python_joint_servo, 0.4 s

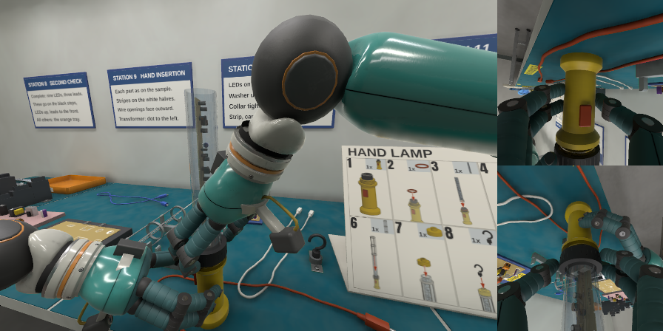R joints 75 36 -64 117 54 -76 -46, 427 50 122, 34 38 -86, -75 66 0, 51, tips 0 -35 146, 12 33 147, -12 34 147. L joints 58 65 -79 111 -39 7 10, 430 62 52, 29 -85 -44, 95 32 0, 32, tips 0 24 145, 12 -24 146, -12 -24 146. Torso joints 476. Base. Camera 201 -1 284, 98 -1 -20, -1 -100 0
right.servo_j([1.302, 0.634, -1.112, 2.035, 0.936, -1.321, -0.797])
right.gripper.move(0.051)
right.move_thumb(0.000, -0.035, 0.146)
right.move_index(0.012, 0.033, 0.147)
right.move_middle(-0.012, 0.034, 0.147)
left.servo_j([1.009, 1.138, -1.385, 1.937, -0.681, 0.119, 0.179])
left.gripper.move(0.032)
left.move_thumb(0.000, 0.024, 0.145)
left.move_index(0.012, -0.024, 0.146)
left.move_middle(-0.012, -0.024, 0.146)
torso.move(0.476)
base.move(0.000, 0.000, 0.000)

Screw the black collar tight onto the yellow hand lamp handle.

right.servo_j([1.342, 0.715, -1.129, 1.901, 1.294, -1.106, -1.465])
right.gripper.move(0.061)
right.move_thumb(0.000, -0.039, 0.146)
right.move_index(0.012, 0.039, 0.147)
right.move_middle(-0.012, 0.039, 0.147)
left.servo_j([1.008, 1.139, -1.383, 1.939, -0.681, 0.119, 0.178])
left.gripper.move(0.017)
left.move_thumb(0.000, -0.007, 0.130)
left.move_index(0.012, 0.002, 0.135)
left.move_middle(-0.012, 0.002, 0.135)
